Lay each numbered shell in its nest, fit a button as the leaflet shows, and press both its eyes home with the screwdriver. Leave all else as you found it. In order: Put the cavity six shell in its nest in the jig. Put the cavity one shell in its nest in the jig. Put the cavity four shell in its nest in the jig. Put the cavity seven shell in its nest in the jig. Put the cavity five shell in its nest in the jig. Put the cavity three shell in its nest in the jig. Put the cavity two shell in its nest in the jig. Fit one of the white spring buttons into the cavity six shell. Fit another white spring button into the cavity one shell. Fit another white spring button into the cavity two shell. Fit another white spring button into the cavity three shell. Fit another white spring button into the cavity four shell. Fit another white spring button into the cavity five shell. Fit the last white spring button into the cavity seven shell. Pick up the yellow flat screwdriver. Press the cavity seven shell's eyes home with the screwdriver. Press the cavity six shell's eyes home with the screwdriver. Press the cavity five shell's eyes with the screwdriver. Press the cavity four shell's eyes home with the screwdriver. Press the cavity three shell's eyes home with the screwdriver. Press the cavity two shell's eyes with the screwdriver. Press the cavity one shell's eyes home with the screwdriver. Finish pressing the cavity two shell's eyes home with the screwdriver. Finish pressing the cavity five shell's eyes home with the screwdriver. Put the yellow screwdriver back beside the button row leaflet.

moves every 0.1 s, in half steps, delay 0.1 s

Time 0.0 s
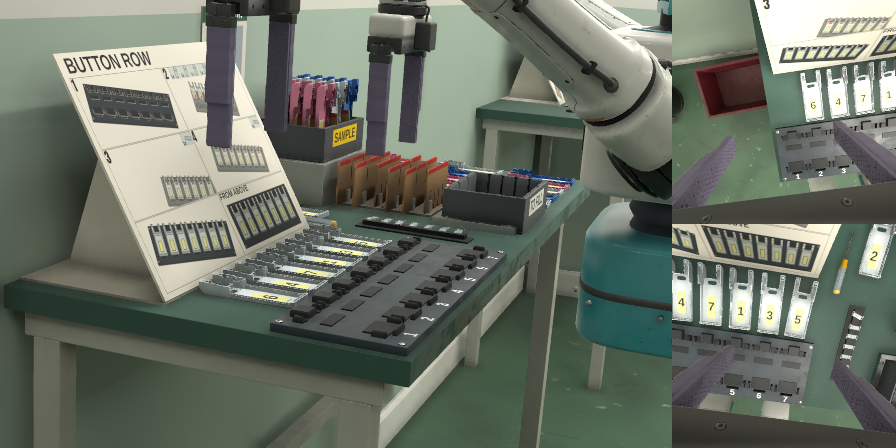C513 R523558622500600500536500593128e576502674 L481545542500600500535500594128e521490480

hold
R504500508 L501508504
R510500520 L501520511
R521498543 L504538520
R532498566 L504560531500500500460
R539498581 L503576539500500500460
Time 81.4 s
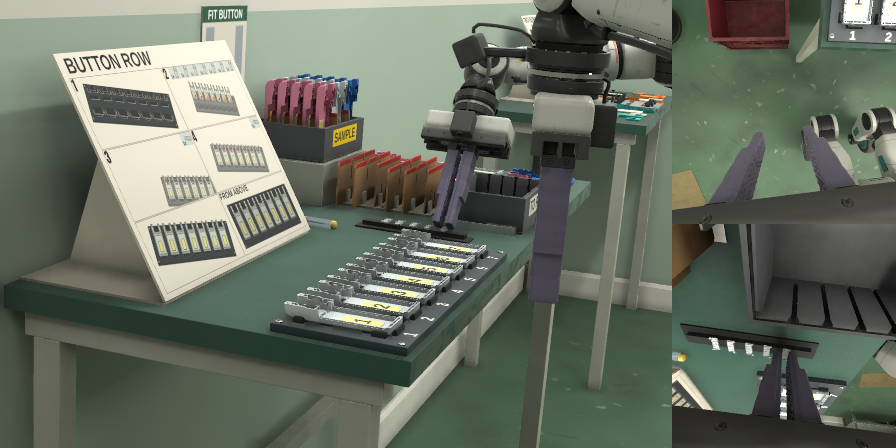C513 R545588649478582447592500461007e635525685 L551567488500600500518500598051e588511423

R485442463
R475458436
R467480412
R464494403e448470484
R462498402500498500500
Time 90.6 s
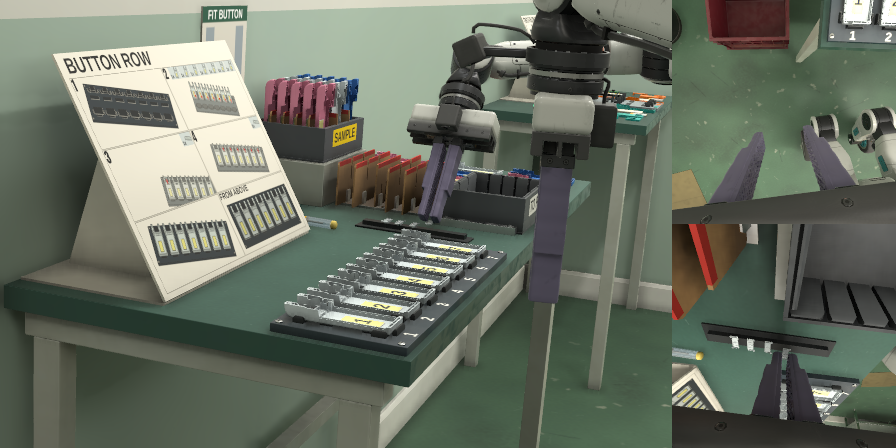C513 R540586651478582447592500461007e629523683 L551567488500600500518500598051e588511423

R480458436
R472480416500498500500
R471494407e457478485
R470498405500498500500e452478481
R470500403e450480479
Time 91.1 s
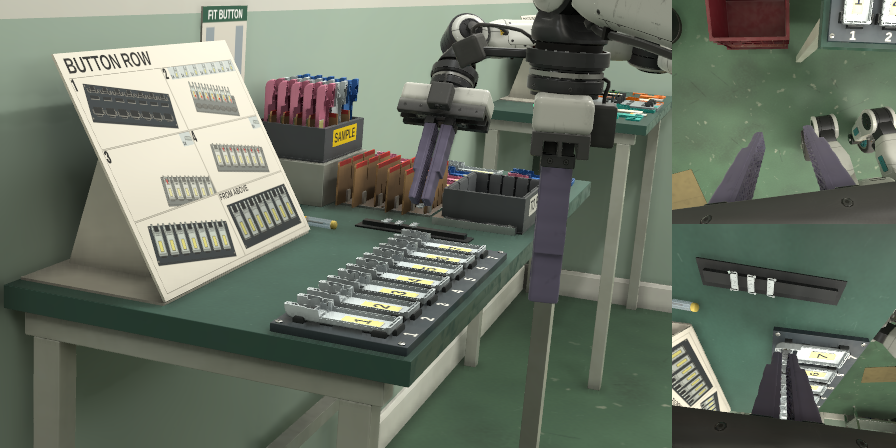C513 R533578630478582447592500462007e620517680 L551567488500600500518500598051e588511423

R470500403e449482476
R470500405e447480471
R470500405499498502500e440480464
R470500405
R470498403497498501500
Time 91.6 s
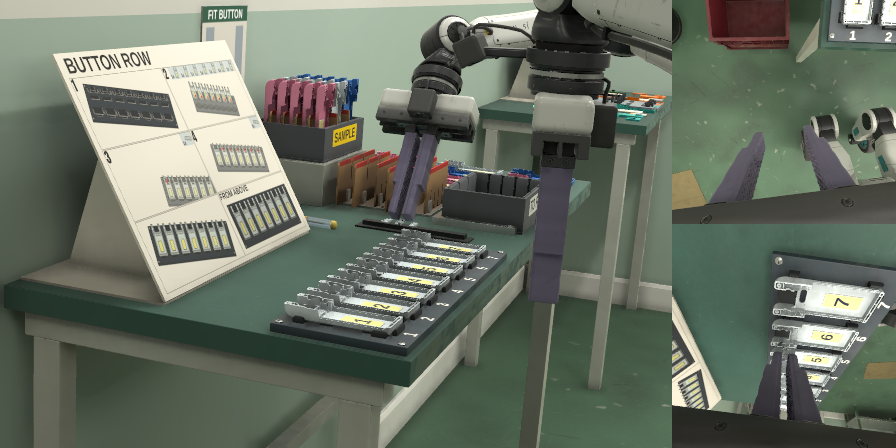C513 R525578604479582447593500463007e604512671 L551567488500600500518500598051e588511423

R470500405
R470500405
R471500405500500500500e443482440
R471502407500498500500
R472510416
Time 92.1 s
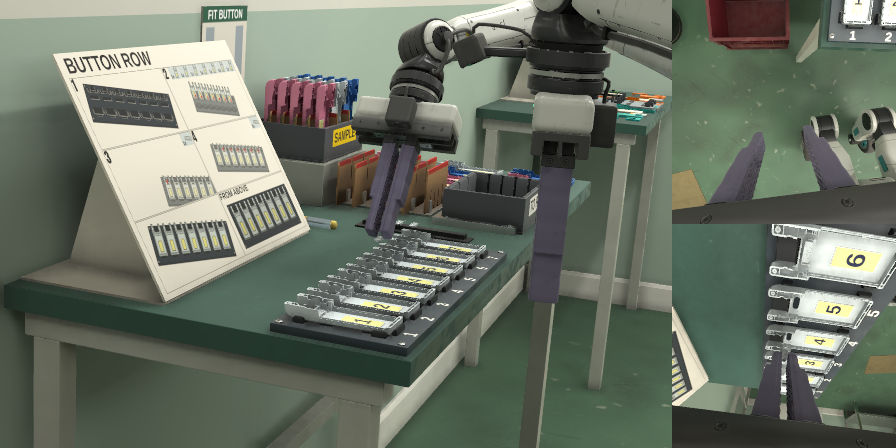C513 R517578577480582447593499464007e588509655 L551567488500600500518500598051e587511423

R478520429
R487524457499500502500
R495522483
hold
R499504502
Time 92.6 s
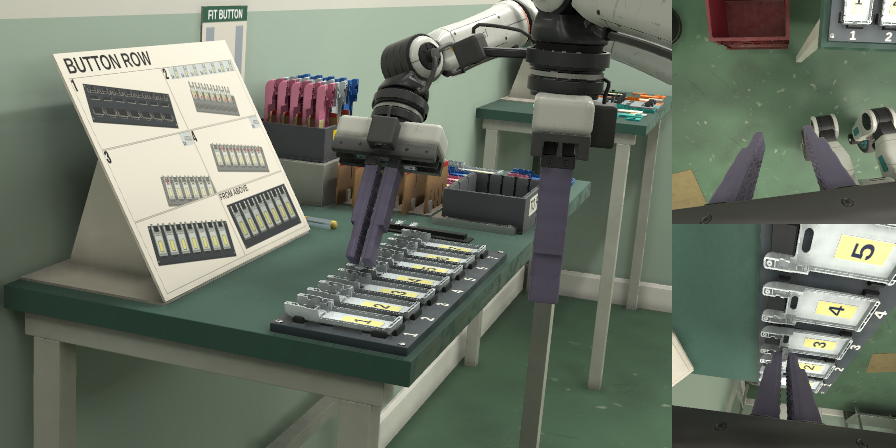C513 R513583564480582446594500465007e581511648 L551567488500600500518500598051e588511423

hold
hold
R500506500
R501512498
R503516499
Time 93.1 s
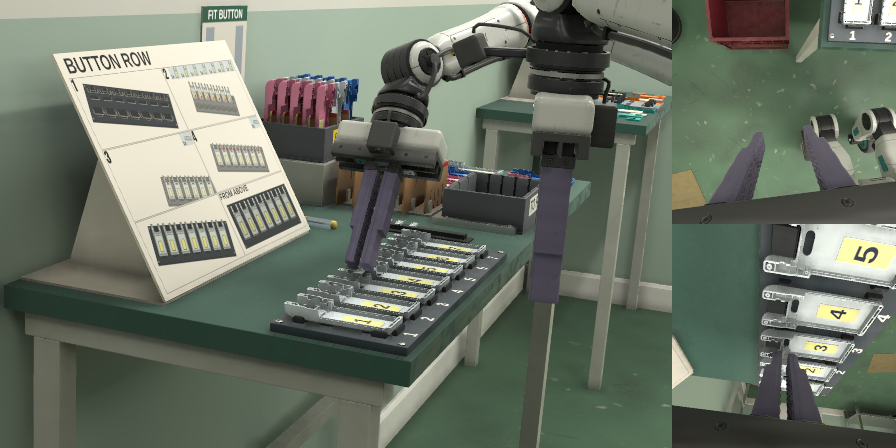C513 R513585564480582446594500465007e581512648 L551567488500600500518500598051e588511423

R502516501
R500512500
R500506500
R500502500
hold
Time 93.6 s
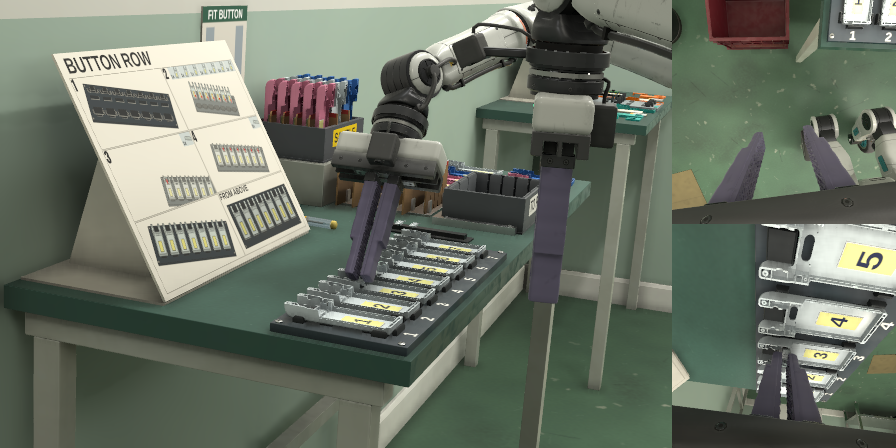C513 R513587564480582446594500465007e581513648 L551567488500600500518500598051e588511423

hold
R500500500500500500506
hold
hold
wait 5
R500488500
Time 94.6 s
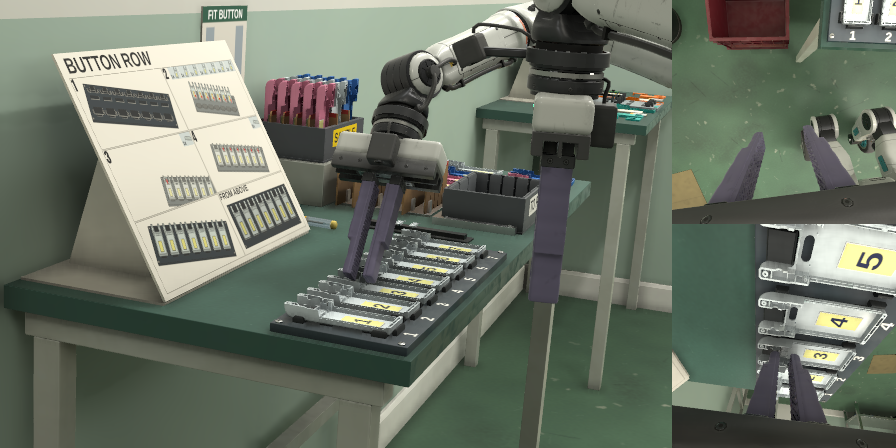C513 R513587564480582446594500465013e581513648 L551567488500600500518500598051e588511423

R501474504
R505460521
R510452544
R517466572500502500500e541486546
R524488591e552496558
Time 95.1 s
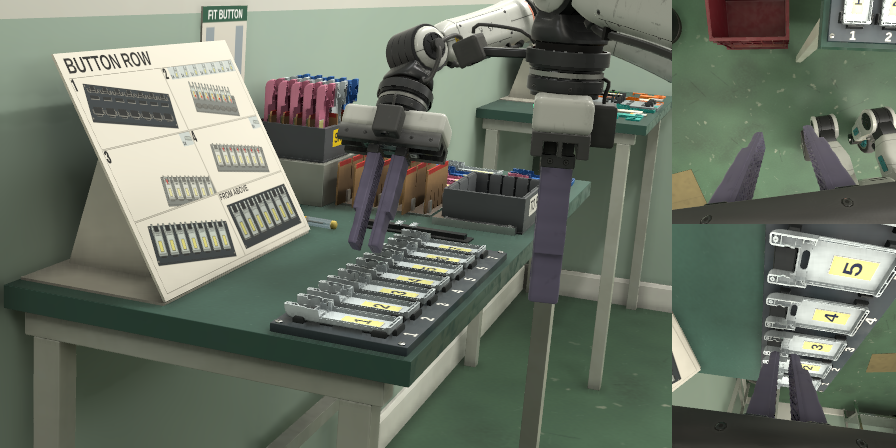C513 R515578574479582447593500464013e587509655 L551567488500600500518500598051e588511423

R525500600e555510561
R525502600e556516558
R525502600e556516551
R525500600500502500500e556516547
R525500600e555516542
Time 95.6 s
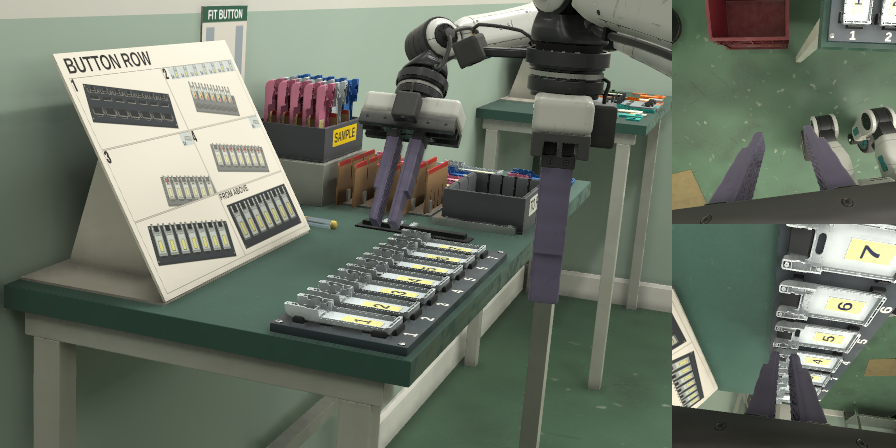C513 R522578601478582446593500463013e603513671 L551567488500600500518500598051e588511423

R525500600
R525500600501502498500
R525502600
R525502600
R525500600
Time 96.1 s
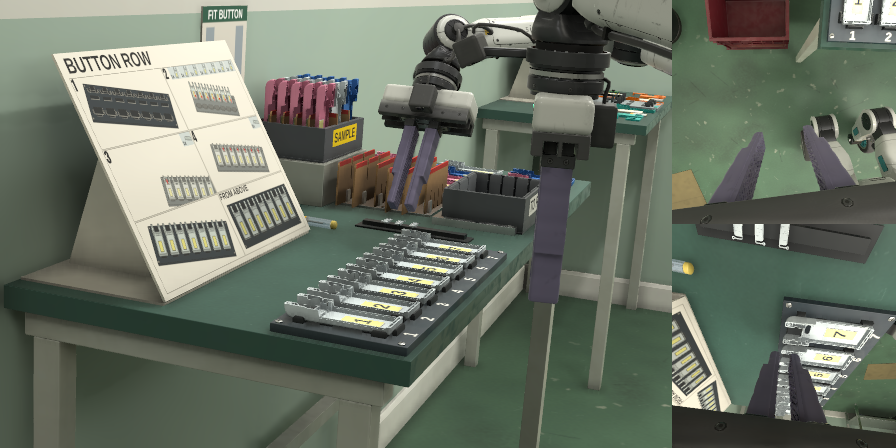C513 R529578629478582446593500462013e617518679 L551567488500600500518500598051e588511423

R525502600501502498500e538508513
R523506597
R519522581
R516540558
R508540532
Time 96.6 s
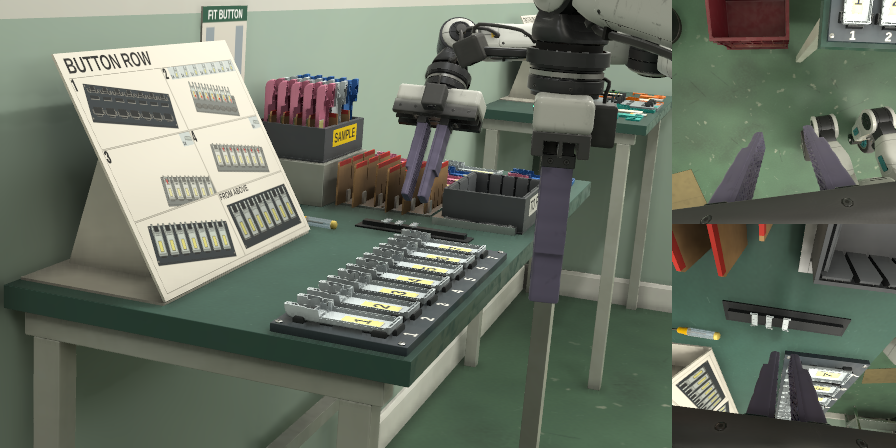C513 R535583652478582446592499461013e624522682 L551567488500600500518500598051e588511423

R502528511502502501500
R500514500
hold
hold
R498504499
R498510499
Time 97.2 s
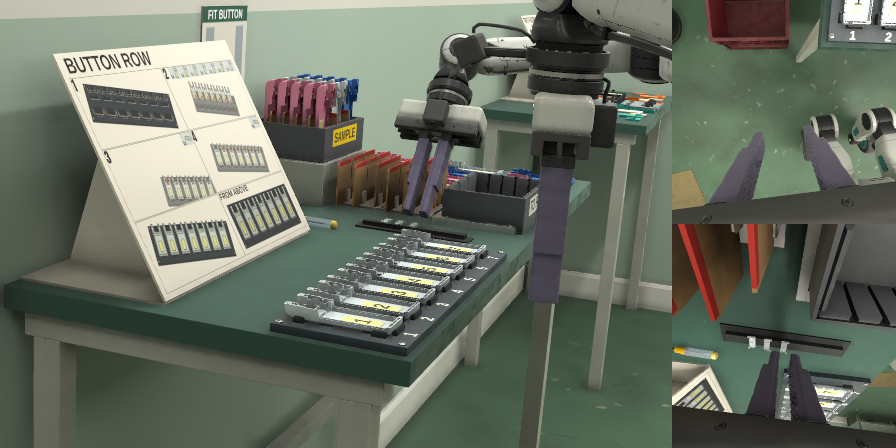C513 R535587654477582447592500461013e625524682 L551567488500600500518500598051e588511423

R498512499
R498512499
R500508500
R499504502
R499502502
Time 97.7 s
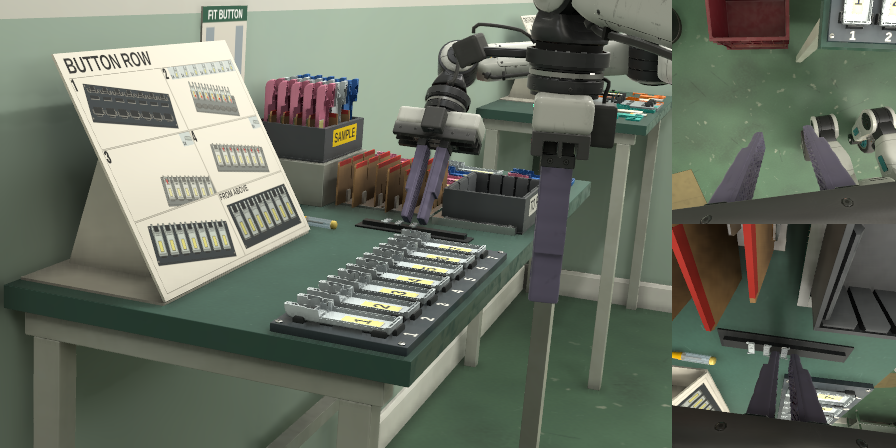C513 R535589653477582447592500461013e624524682 L551567488500600500518500598051e588511423

hold
hold
R501500498500498500497
R501500498500498500496
R500500500500500500500
hold
